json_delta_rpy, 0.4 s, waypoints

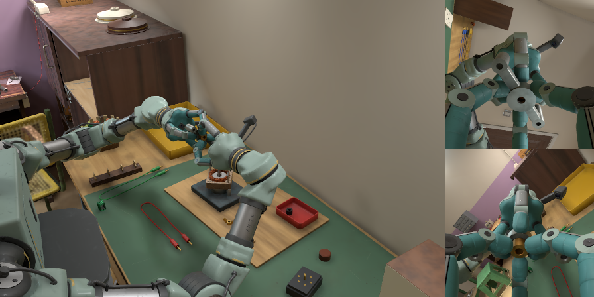R 521 107 291, -19 98 -5, 24 0 -97, 16, tips 0 -17 132, 14 7 132, -13 8 132. L 518 119 289, 21 -97 9, 71 21 67, 24, tips 0 22 145, 16 -10 146, -18 -10 145. Base. Camera 201 -777 804, 34 79 -51, 91 -41 -4

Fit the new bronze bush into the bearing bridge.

{"right": {"position": {"x": 0.9, "y": -3.4, "z": -0.3}, "rotation": {"roll": -0.1, "pitch": 0.0, "yaw": 0.0}, "grip": 0.16, "thumb": {"thumb_x": 0.0, "thumb_y": -3.3, "thumb_z": 0.1}, "index": {"index_x": 3.0, "index_y": 2.6, "index_z": 0.1}, "middle": {"middle_x": -3.6, "middle_y": 2.0, "middle_z": 0.0}}, "left": {"position": {"x": 0.0, "y": -0.3, "z": -0.1}, "grip": 0.07, "thumb": {"thumb_x": 0.0, "thumb_y": -30.5, "thumb_z": -19.1}, "index": {"index_x": -24.1, "index_y": 21.0, "index_z": -18.2}, "middle": {"middle_x": 26.1, "middle_y": 22.4, "middle_z": -20.2}}}
